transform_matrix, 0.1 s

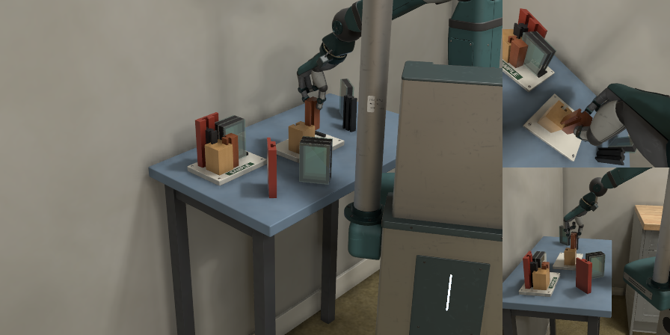R 310 352 132, 1 -8 -100, 54 84 -6, 9, tips 15 29 124, 16 63 125, 6 44 63. Base. Camera -1336 51 781, 86 24 -44, 26 -97 -2
matrix: -0.841 0.541 0.008 0.310 0.538 0.839 -0.080 0.352 -0.050 -0.063 -0.997 0.132; gripper: 0.009; thumb: 0.015 0.029 0.124; index: 0.016 0.063 0.125; middle: 0.006 0.044 0.063
base: 0.000 0.000 0.000

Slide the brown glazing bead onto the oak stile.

matrix: -0.841 0.541 0.010 0.311 0.539 0.838 -0.084 0.352 -0.054 -0.065 -0.996 0.117; gripper: 0.000; thumb: 0.017 0.043 0.120; index: 0.018 0.049 0.120
base: 0.000 0.000 -0.001
